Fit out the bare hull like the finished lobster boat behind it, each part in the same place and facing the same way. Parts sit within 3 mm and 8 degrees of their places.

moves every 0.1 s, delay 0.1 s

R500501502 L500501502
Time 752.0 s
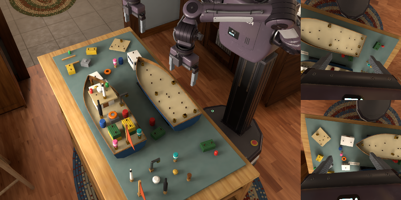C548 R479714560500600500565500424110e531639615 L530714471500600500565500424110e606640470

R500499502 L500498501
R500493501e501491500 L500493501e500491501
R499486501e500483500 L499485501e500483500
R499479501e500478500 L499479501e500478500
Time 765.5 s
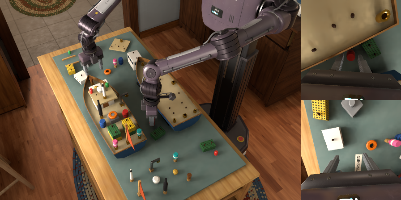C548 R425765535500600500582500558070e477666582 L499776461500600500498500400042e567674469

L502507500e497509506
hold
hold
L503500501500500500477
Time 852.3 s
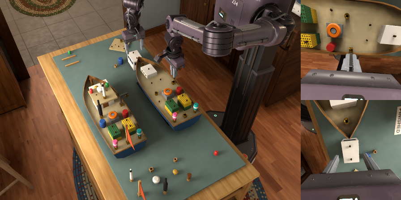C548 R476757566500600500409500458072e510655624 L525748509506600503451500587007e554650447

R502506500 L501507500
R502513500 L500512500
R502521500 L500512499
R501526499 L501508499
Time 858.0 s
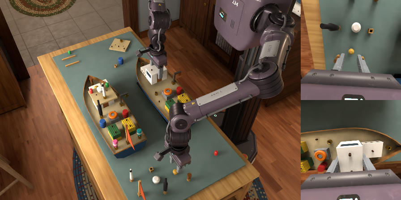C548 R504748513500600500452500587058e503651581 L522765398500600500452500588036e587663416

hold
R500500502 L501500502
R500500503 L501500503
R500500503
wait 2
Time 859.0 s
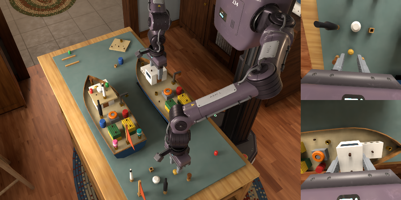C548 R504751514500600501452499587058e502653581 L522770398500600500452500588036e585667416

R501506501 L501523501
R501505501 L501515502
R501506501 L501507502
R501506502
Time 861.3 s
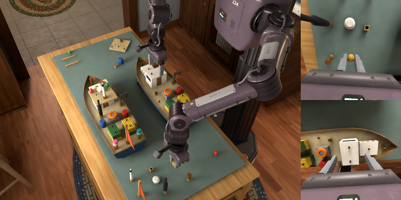C548 R503740516500600500449500586096e503647587 L520768408499600500452500588021e587664416

R481497538500492500500e503492532 L491482549
R478503543500490500500 L491482550
R477507544500490500500 L491483549e485491508
R477511544500490500500 L491482548e481490511
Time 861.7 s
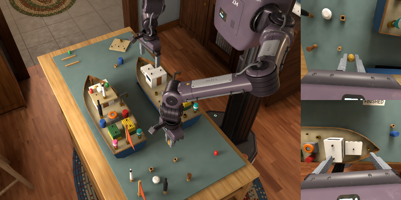C548 R494740532500600500439500579110e505645603 L516760428500600500452500588021e583661418

R477513544500489500500 L492482548
R478514544500489500500 L492482548
R478514543500490500500 L491483547e477487517
R477515543500490501500 L491483548e475482521
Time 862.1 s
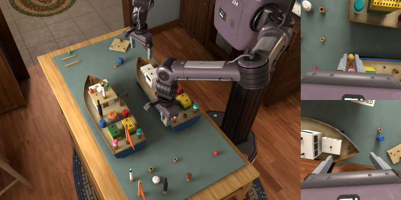C548 R484745551500600500427501568110e508648617 L512752449500600500452500587021e574657423

R477515543500490501500 L491483548e474482524
R478514543501490500500e507511519 L492483548e475482526
R478515543501490500500e506514518 L492485548e476487527
R478516543500490500500e507516517 L492489548e476492528
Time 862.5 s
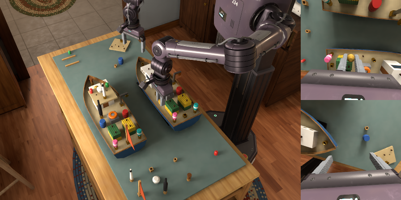C548 R473751570500600500417500556110e512653627 L507744470500600500452500588021e564649434

R477515542500489501500e506513513 L491491549e476489533
R478515542500489501500e504513510 L491491549e477489536
R478515542500490501500e503512507 L491491549e478494536
R478515542500490500500e500510502 L491492549
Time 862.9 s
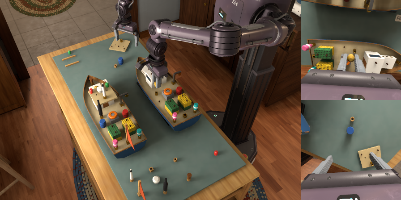C548 R463758589500600500409500542110e515659633 L503740492500600500452500587021e554645448

R480513538501490500500e499511500 L492495548e482496540
R484511532501492501500e498510499 L492497547e485493544
R488509524500494501500 L492503545e486500543
R492505516500496501500 L493511544
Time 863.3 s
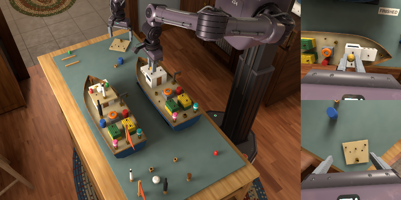C548 R454764605500600500405500530110e515662633 L498738514500600500452500588021e547644466

R496503508 L494516536
R499502503501499500500 L496519523
Re497504496 L498518513
L500515507
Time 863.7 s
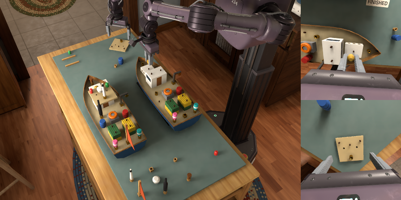C548 R452765609500600500404500527110e515663633 L495745528500600500452500588021e544650477

L501510503
L502505502
hold
L501501499
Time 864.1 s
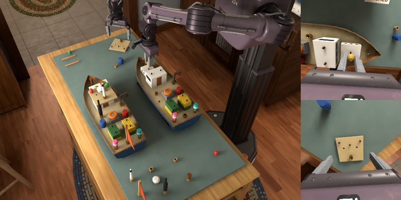C548 R452765609500600500404500527110e515664633 L495748530500600500452500588021e543652479

L501501499
hold
hold
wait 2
R502499499 L502501497
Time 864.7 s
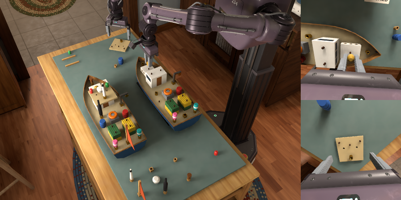C548 R452765609500600500404500527110e515664633 L495748530500600500452500588021e543652479

R503499498
hold
hold
R501500500
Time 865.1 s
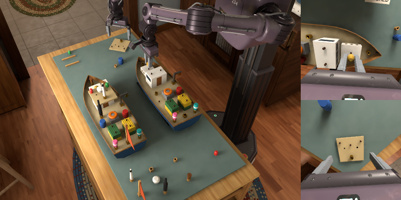C548 R452765608500600501404500527110e515663633 L495749529500600500452500588021e543652478

R501501500
R501508499 L502505499
R502516499 L502510499
R502524499 L501511500
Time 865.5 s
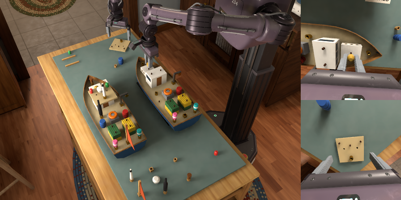C548 R452768608500600500404500527110e514665632 L495751529500600500452500588021e543653479

R501529500 L501508500
R501526500 L502507499
R502517500 L502506499
R502508499 L502506499
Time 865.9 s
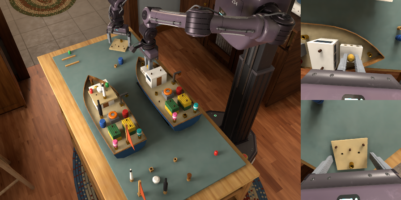C548 R452779608500600501404500527110e512670629 L495754529500600500452500588021e543655479

R501503499 L502507499
hold
L501502500
hold
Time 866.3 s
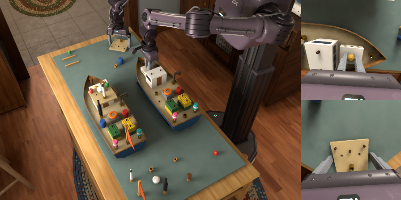C548 R452780608500600500404500527110e512670629 L495755529500600500452500588021e543656479

hold
R502500500499500500481 L502501499500500500511
hold
hold
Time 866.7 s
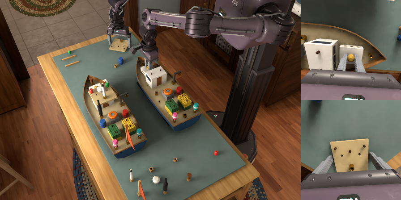C548 R452780608500600500404500527110e512670629 L495755529500600500452500588021e543656479

hold
hold
hold
R501499499
R501494499 L501495500
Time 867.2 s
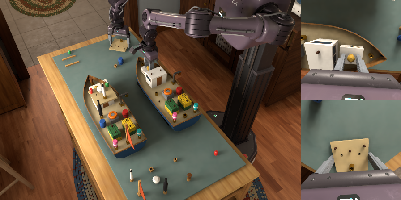C548 R452780608500600500404500527099e512670629 L495755529500600500452500588032e543656479

R502488498 L501488499
R504483496500502500500 L503479498
R506479493501505500500 L505472496
R509479486501510500500 L508472490
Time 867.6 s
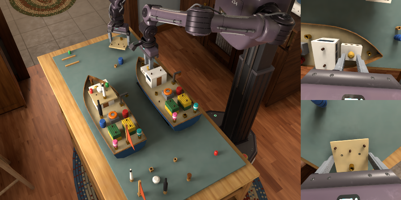C548 R453773607500600500405500530099e514667632 L496747529500600500452500587032e544651477

R513481478500515500500 L513477482
R515483474500517500500 L520484471
R515485474500518500500 L526491461
R515486474500518500500 L529497456
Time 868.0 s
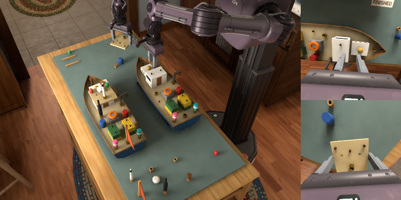C548 R458765596500600500415500553099e515665634 L503739517500600500452500588032e548645462

R516486474500518500500 L531500455
R516486474500518500500 L531502455
R515486475500518500500 L531503455
R515486475500517500500e495494492 L531503455
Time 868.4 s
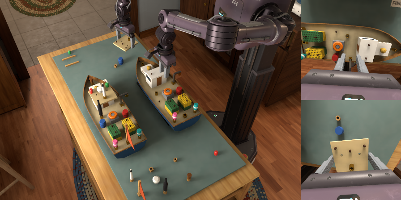C548 R465759585500600500433500574099e515664633 L516739497500600500452500588032e559644442

R515486475500517500500e495494493 L531503454
R516486475500518500500e494491490 L531504454
R516486474500518500500e493489488 L531504455
R515486474500518500500e493486487 L531504455
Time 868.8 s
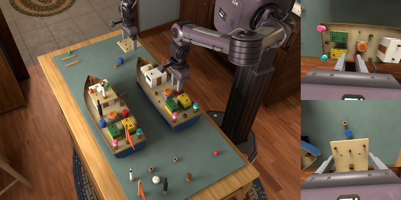C548 R471753574499600500455499589099e513661630 L529741477500600500452500588032e575645426

R515488475499518499500e493487486 L531504454
R515490475499518500500e493489485 L530506455
R515492474500518500500e492489483 L530508456
R515492474500518500500e492491482 L529514457
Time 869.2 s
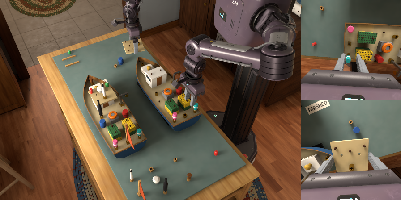C548 R477748563500600500481500598099e510655624 L542743457500600500452500588032e597648414

R515492475500518500500e493491483 L527520459
R515493475500518500500e493489481 L527524460
R515493475500517500500e493491480 L526525461e540522493
R515493475500517499500e494493480 L527527461e539526495
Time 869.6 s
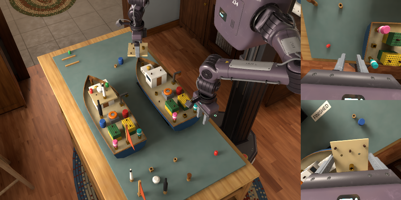C548 R483744551500600500508500600099e508651617 L554752439500600500452500588032e616657410

R515493476500518499500e495490479 L527527461e537524499
R515493476500518500500e495490477 L523523466
R514493476500518500500e495493479 L519519473
R514493476499518500500e497490478 L514514480e515508502
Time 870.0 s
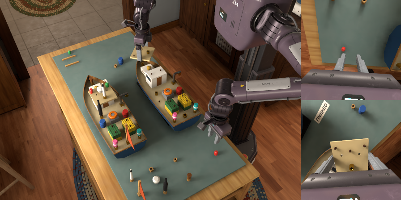C548 R489741540500600500534500594099e505648608 L564763424500600500452500588032e630665410

R514494477499518500500e499487477 L509509488
R515494477500518500500e498492477 L505505494
R515494476500518500500 L502501498
R514497476500518500500e498496475
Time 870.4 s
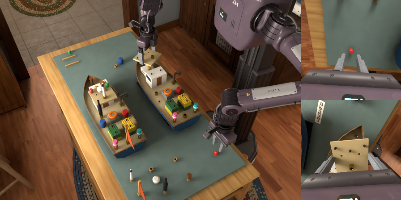C548 R496738529500600500559500581099e504645598 L566765420500600500452500588032e633667411

R514499476500518500500e500492474
R514499476499518500500e500496475
R515501476499517500500 L501501501
R513503480500515500500
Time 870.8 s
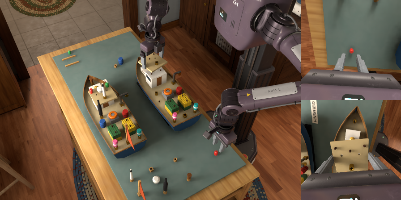C548 R502738518500600500578500562099e504643588 L567765420500600500452500588032e633666411

R511504484500513500500
R508504488499510500500
R505504493499506500500
R503503497500503500500
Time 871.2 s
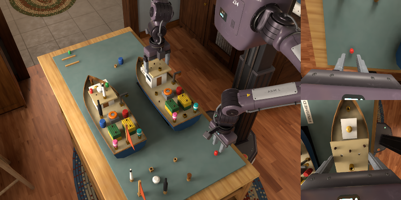C548 R505739512500600500587500550099e504646582 L567765420500600500452500588032e633666411

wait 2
R501500501
hold
L500500502
R500501503 L500500503
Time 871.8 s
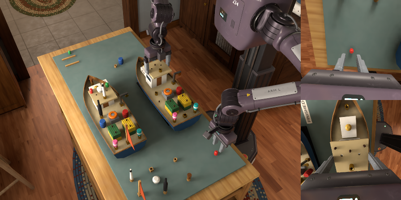C548 R505739511500600500587500549099e504646581 L566765420500600500452500588032e633666411

L500500503
hold
hold
R500506501500501500500 L501509501
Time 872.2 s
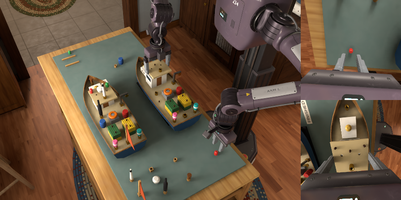C548 R505739512500600500587500549099e504646581 L566765420500600500452500588032e633666411

R500512500 L501519502
R500511500 L501526502e489504499
R501508501 L500528501e488505499
R501506502 L501523501e490505499
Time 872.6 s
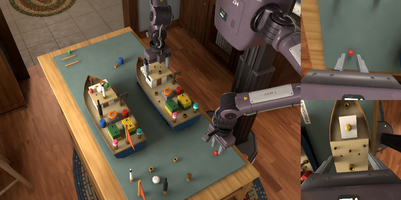C548 R505743511500600500588500548099e503649580 L566774421500600500452500588032e629668410

R501506502 L501515502e493503499
R501507502 L501507501e496503500
R501507502
hold
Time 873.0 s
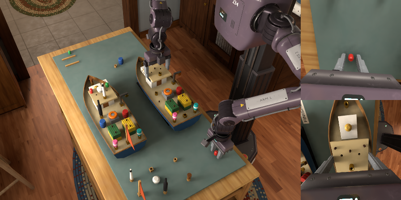C548 R505746511500600500588500548099e503650580 L566779421500600500452500588032e627669410

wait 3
R500501501
R500502502
hold
hold
R500502502500500500510 L500501502500500500477
hold
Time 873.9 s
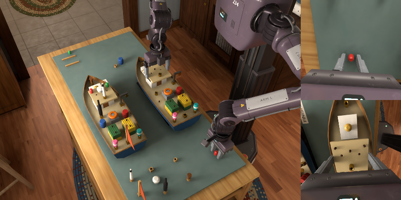C548 R505746511500600500588500548099e503650580 L566779421500600500452500588032e627669410

hold
hold
hold
hold
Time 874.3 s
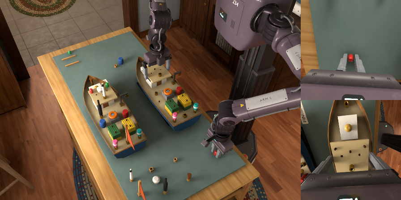C548 R505747511500600500588500548109e503650580 L566780421500600500452500588015e627669410

hold
hold
R501497501500500500460 L500496501500500500494
R501490501500500500460 L500490501
R500484503499499500460 L499485503
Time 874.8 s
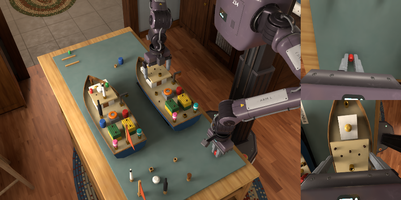C548 R505746511500600501588500548109e503649580 L566778421500600500452500588015e628669410

R498481505499498500460e503486506 L497481506
R494482510500496500460 L490477514
R487487517500492500466 L483476524
R480494525500488500500 L476475532
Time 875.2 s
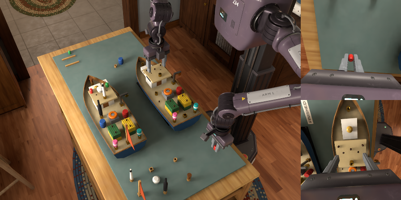C548 R503738514500600500585500552055e504644586 L563769425500600500452500587015e626667410

R474501532500485500500 L473475537
R472509535500483500500 L472475538
R472514535500482500500 L472475537e458486502
R473517534500482501500 L473475537e456483505
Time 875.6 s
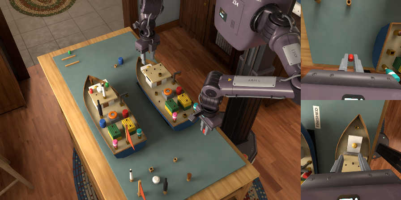C548 R491739527500600500571500571043e504644597 L551758440500600500452500588015e610663410

R473518534500482501500 L473475537e455477509
R473518534500482500500e502503515 L473476538e454472514
R472518535500482500500e501508515 L472477538e454469519
R472520535500482501500e499515516 L471480538e456472523
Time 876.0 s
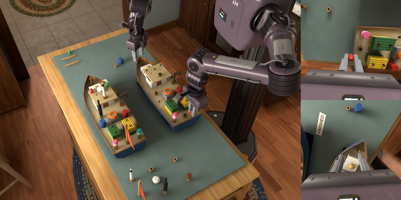C548 R479746542500600500549500587043e505647605 L539747456500600500452500587015e591652415

R472524535500482501500e499522515 L470485539e457483524
R472524534500482500500e499520511 L470489540e457489528
R473524533500482500500e499520509 L470492541e459483534
R475522530500484501500e499517505 L470492541e462484536
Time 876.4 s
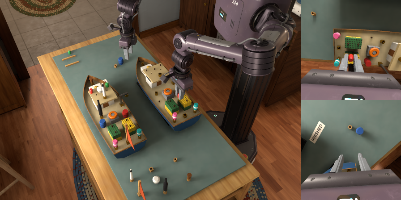C548 R466757557501600500523500597043e505655612 L525740474501600500452500587015e573644428

R479519526500486501500e499515503 L469491541e465492536
R485515520500489501500e499513501 L469492541e468498536
R491510513500493500500 L470492540e470499539
R495505507500496500500 L470494540
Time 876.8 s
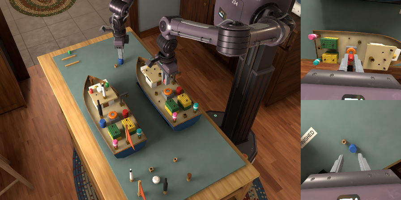C548 R457764568500600500504500600043e505661614 L510736492500600500452500587015e558642444

R498503503 L469497540
L472500536
L478503530
L484505522
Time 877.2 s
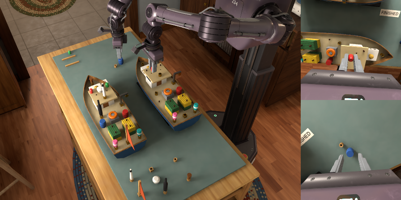C548 R456766569500600500502500600043e505661613 L497735509501600500452500587015e549644462

L490505513
L495504507
hold
L501501500
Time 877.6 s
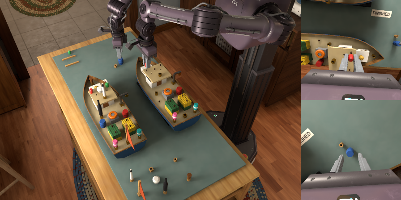C548 R456765569500600500502500600043e505661613 L493737515500600500452500588015e547646467

hold
L501501500
hold
hold
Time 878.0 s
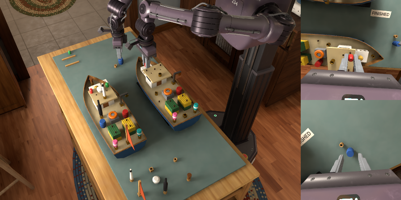C548 R456765569500600500502500600043e505661613 L492737515500600500452500588015e546646468

L502500499
hold
R502499498 L503500497
R503499497
hold
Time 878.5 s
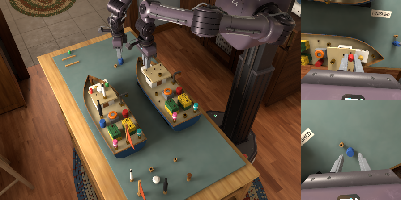C548 R456765568500600500502500600043e505661613 L493737514500600500452500587015e547646467

hold
hold
R501508500 L501506499
R501517500 L501512499
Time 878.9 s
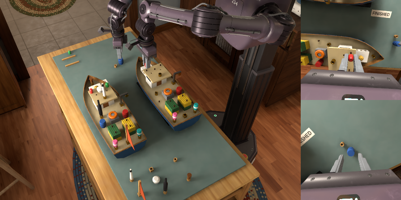C548 R456766568500600500502500600043e505661613 L493738514500600500452500588015e546646467

R502524500 L501512499
R501526500 L501508499
R502521500 L501506499
R502514499 L502506500
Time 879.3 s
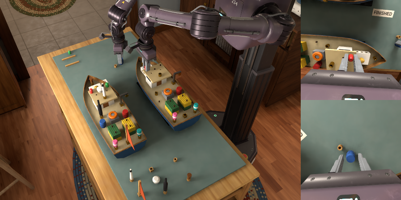C548 R456776568501600500502500600043e504667610 L492742514500600500452500588015e546649467

R501507499 L502506500
L502507499
hold
hold
